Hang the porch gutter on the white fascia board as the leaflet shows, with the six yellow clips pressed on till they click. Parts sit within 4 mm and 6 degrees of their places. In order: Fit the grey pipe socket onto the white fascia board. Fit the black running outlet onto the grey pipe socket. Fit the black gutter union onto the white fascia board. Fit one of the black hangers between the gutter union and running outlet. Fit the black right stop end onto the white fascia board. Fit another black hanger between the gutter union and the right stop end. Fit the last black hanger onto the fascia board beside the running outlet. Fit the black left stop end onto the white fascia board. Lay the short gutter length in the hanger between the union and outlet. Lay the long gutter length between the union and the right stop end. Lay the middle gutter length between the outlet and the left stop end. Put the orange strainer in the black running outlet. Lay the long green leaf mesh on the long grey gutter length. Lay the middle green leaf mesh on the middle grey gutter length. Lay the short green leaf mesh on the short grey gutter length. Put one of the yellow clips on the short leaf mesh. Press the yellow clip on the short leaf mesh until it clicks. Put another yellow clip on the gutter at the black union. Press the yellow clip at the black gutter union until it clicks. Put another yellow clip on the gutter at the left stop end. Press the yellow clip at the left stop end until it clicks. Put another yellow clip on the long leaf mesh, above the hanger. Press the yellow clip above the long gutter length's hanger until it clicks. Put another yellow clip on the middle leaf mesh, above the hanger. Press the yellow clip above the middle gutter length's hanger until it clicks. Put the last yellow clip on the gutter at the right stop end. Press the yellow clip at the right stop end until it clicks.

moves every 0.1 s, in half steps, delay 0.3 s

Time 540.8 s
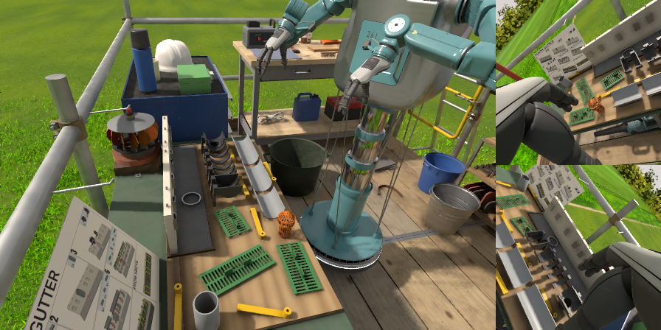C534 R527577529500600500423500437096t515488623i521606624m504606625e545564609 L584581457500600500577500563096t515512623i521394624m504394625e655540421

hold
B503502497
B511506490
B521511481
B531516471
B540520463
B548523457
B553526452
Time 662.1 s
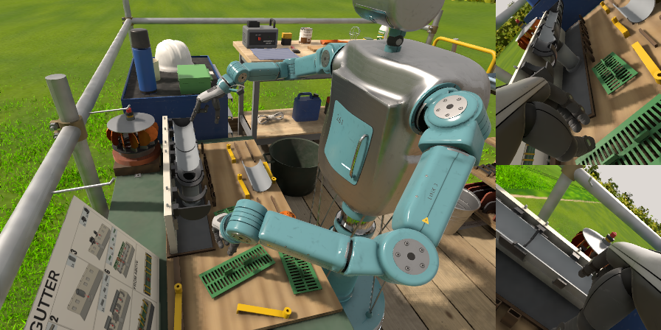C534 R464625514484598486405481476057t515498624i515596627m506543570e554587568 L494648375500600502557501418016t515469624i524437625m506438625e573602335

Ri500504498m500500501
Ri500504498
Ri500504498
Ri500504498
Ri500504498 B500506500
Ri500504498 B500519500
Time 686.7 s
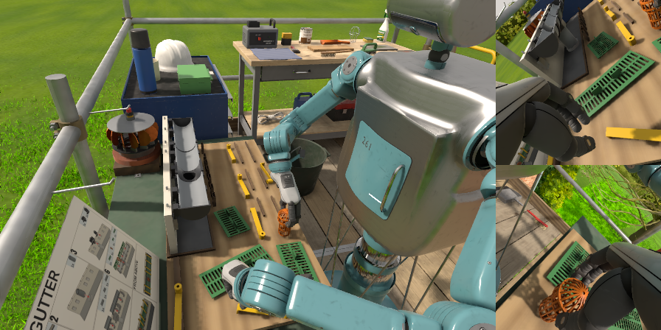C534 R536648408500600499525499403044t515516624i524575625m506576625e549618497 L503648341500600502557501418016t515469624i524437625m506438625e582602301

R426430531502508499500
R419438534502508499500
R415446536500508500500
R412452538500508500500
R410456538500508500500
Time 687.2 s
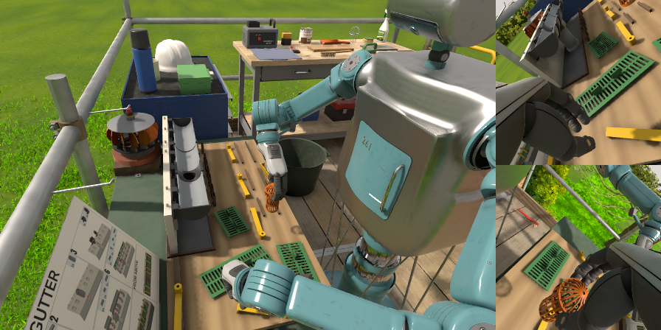C534 R523628414500600499519499402044t515516624i524575625m506576625e539609498 L503648341500600502557501418016t515469624i524437625m506438625e582602301

R408460539503508501500
R406464540501508502500
R404468541500508500500
R404476541500508500500
R404480541501508502500
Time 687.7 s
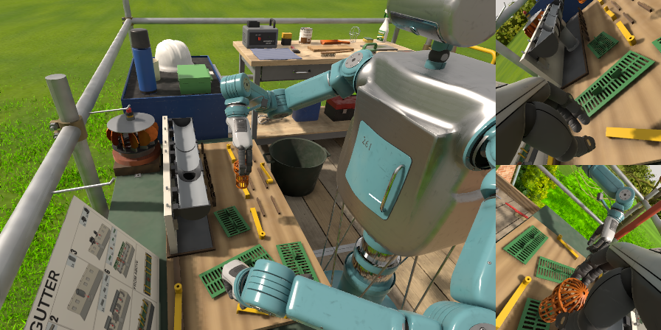C534 R499615424500600500512500401044t515516624i524575625m506576625e531599499 L503648341500600502557501418016t515469624i524437625m506438625e582602301

R403488542503508501500
R403500542503508501500
R412518538501508502500
R428538530501508502500
R454546520
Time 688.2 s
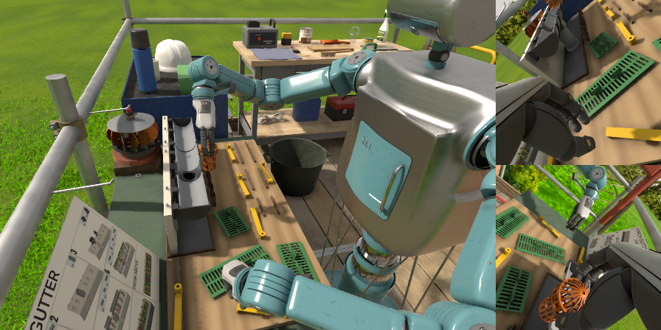C534 R474609435500600500505500400044t515516624i524575625m506576625e523589495 L503648341500600502557501418016t515469624i524437625m506438625e582602301

R477544508501504502500
R495530503
R500514500
hold
hold
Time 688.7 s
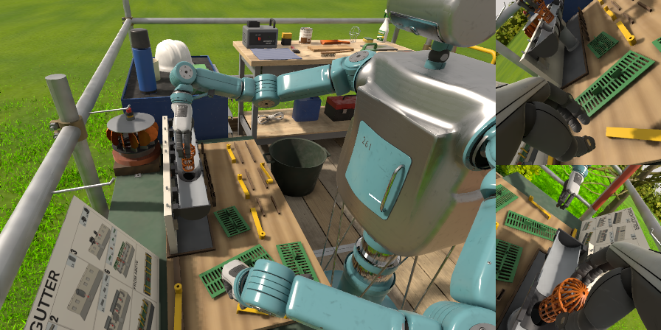C534 R458617442501600500499500400044t515516624i524575625m506576625e519585489 L503648341500600502557501418016t515469624i524437625m506438625e582602301

R500502500
R502504499502500499500
R502508499
R501510497
R502512499
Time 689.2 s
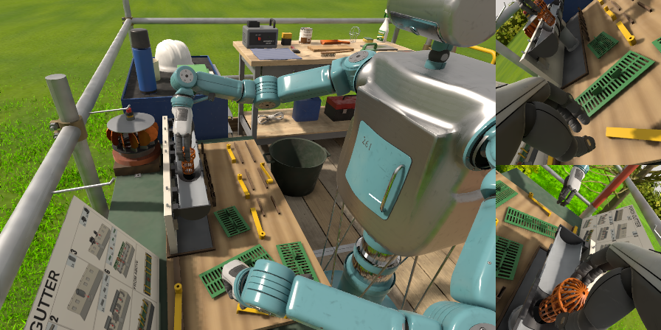C534 R458619442500600500499500400044t515516624i524575625m506576625e520586489 L503648341500600502557501418016t515469624i524437625m506438625e582602301

R500512500t502513499
R500512500
R500512500
R500512500
R500512500
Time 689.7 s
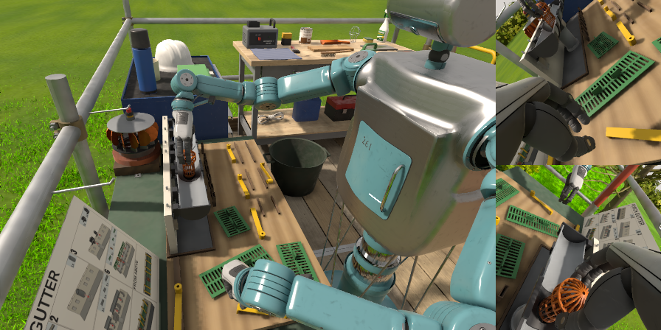C534 R458622442500600501499501400045t515515624i524575625m506576625e520587489 L503648341500600502557501418016t515469624i524437625m506438625e582602301

R500512500
R500512500
R500512500
R500512500
R500512500
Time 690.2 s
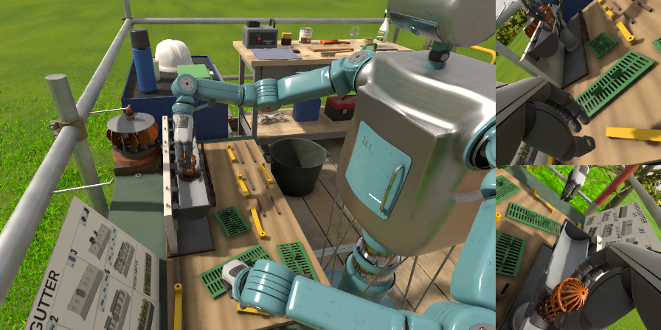C534 R458625442500600501499501400045t516516625i524575625m506575625e520589488 L503648341500600502557501418016t515469624i524437625m506438625e582602301

R500510500
R500510500t500513498
R499512498
R500512500
R500512500
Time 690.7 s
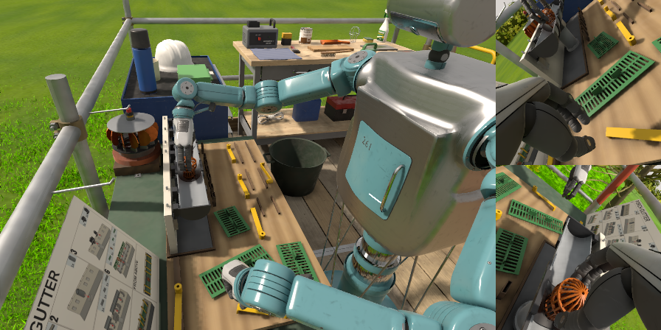C534 R458628442500600501499501400045t516516625i524575625m506575625e521590488 L503648341500600502557501418016t515469624i524437625m506438625e582602301

R500512500
R502510499
hold
hold
hold
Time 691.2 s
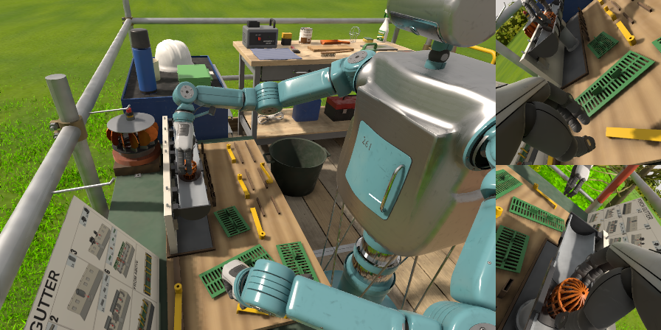C534 R458631442500600500499500400044t515516625i524575625m506575625e521591488 L503648341500600502557501418016t515469624i524437625m506438625e582602301

R498502501t500507499i500497499m500497499 L491500528t500501500i500499500m500499500
Rt500501500i500499500m500499500 L483500561
R498500501t500499500i500501500m500501500 L475502587
Rt500499500i500502500m500502500 L472506600
R500498500t500498500i500502500m500503500 L475512596
R500494500t500498500i500503500m500503500 L480518583498502501500
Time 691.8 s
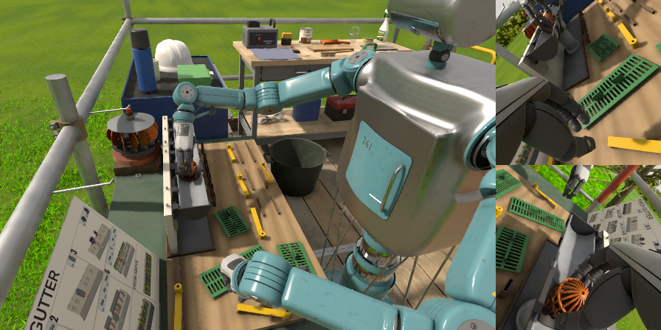C534 R458631442500600500499500400046t515515624i524575625m506576625e521591488 L501648347500600502557501418018t515469624i524437625m506437625e580603303

R500478500t500495500i500506500m500505500 L486524553
R504460500t500497500 L492526526
R526448494496500500500t500499500m500503500 L497520508
R554446488491500500500
R580462486488500499500
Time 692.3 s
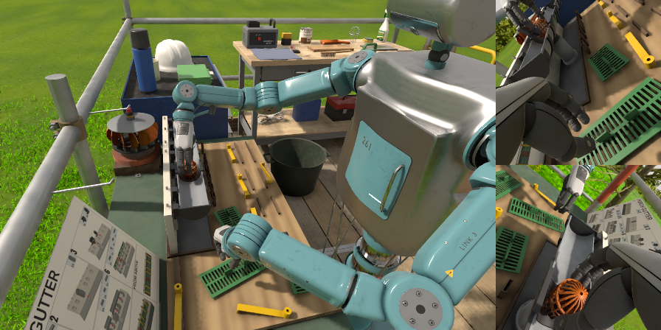C534 R458629442500600501499501400053t515511625i524579625m507580625e521590488 L495651369500600501556500417018t515470624i524436625m506437625e570606316

R596480483486500498500
R604492482484500499500
R604496482484498499500
R603500480484498499500
R601502479484500499500
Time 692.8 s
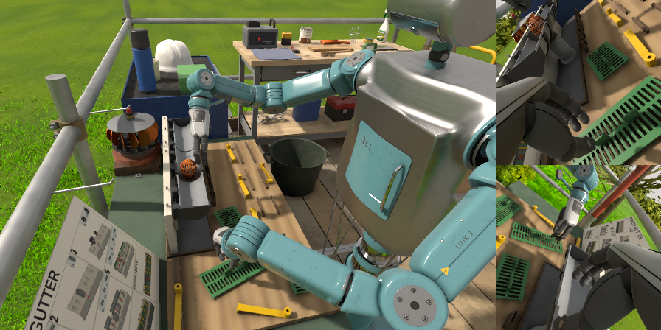C534 R474618439500600493499493400057t515510625i524583625m507583625e528596499 L495654370500600501556501417018t515470624i524436625m506437625e570607318

R592502483486500498500
R580502486488498499500
R563502488490498498500
R546502489493500499500
R524500495
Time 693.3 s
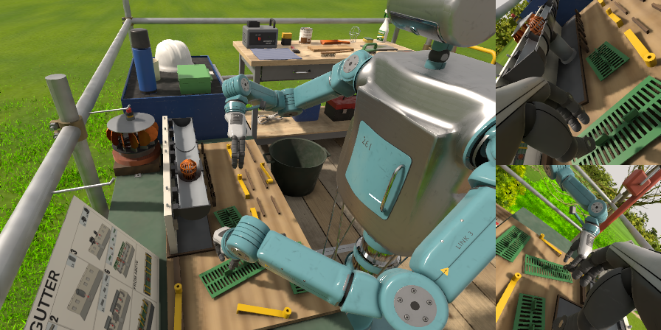C534 R500618433500598479499479402057t515510625i524583625m507583625e544604511 L495654370500600501556501417018t515470624i524436625m506437625e570607318

R508500498
hold
hold
L501516502
L501530502
